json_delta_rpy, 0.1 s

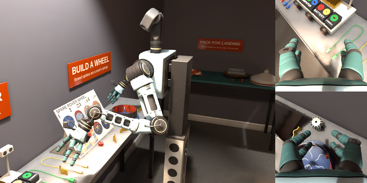R 465 -256 129, 51 38 -77, 52 -85 -8, 51, tips 18 -34 131, 19 34 131, -19 34 131, -19 -33 131. L 270 581 176, 33 58 -74, 74 -65 -17, 112, tips 19 66 131, 19 -66 131, -19 -66 131, -19 66 131. Base. Camera -327 1339 762, 32 -90 -30, -94 -34 2

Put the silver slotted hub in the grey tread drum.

{"right": {"position": {"x": 13.6, "y": 17.0, "z": -1.9}, "rotation": {"roll": -1.1, "pitch": -0.5, "yaw": 0.0}}}
